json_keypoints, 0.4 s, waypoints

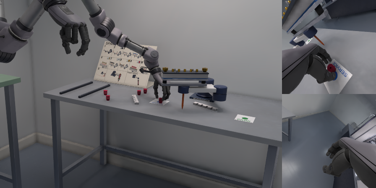R 480 -320 408, 1 0 -100, 100 -1 1, 32, tips 15 23 124, 23 71 125, 5 71 125, -11 40 66, -27 37 59. L 423 513 36, 0 0 -100, -94 33 0, 38, tips 15 -20 124, 23 -73 125, 5 -73 125, -11 -40 66, -27 -38 59. Base. Camera 1105 -1107 564, -43 86 -28, 89 45 3
{"right": {"points": [479.1, -320.9, 528.3, 453.6, -320.2, 408.1, 506.0, -320.6, 408.4], "thumb": [14.9, 23.3, 123.9], "index": [22.6, 70.9, 124.8], "middle": [5.0, 70.6, 125.0], "ring": [-11.3, 39.9, 65.8], "little": [-27.0, 37.3, 59.2]}, "left": {"points": [422.8, 513.2, 155.6, 395.5, 522.7, 35.5, 450.2, 503.4, 35.6], "thumb": [14.9, -20.3, 124.0], "index": [22.9, -73.3, 125.2], "middle": [5.0, -73.4, 125.1], "ring": [-11.3, -40.3, 66.0], "little": [-27.1, -37.8, 59.2]}, "base": [0.0, 0.0, 0.000]}

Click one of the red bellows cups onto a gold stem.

{"right": {"points": [479.2, -320.9, 528.3, 453.6, -320.2, 408.2, 506.1, -320.6, 408.5], "thumb": [14.9, 22.8, 123.9], "index": [22.8, 70.1, 124.8], "middle": [5.0, 70.8, 125.0], "ring": [-11.5, 40.5, 65.2], "little": [-27.1, 37.5, 59.1]}, "left": {"points": [422.7, 512.5, 146.9, 395.6, 522.2, 26.9, 449.9, 503.0, 26.9], "thumb": [15.0, -20.2, 124.0], "index": [22.6, -73.3, 125.1], "ring": [-11.5, -40.4, 65.6], "little": [-27.2, -37.9, 59.0]}}
